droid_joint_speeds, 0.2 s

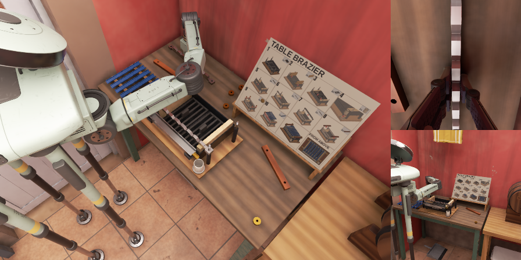R joints 5 98 -96 75 99 -87 -34, 747 327 20, 0 0 -100, 98 22 0, 12. Torso joints 618. Base. Camera 281 -621 1022, 25 48 -84, 89 -46 0

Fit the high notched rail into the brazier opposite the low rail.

[0.01, 0.05, 0.01, 0.01, 0.04, -0.02, 0.00, 0.94, 0.001, 0.000, 0.000, 0.00]
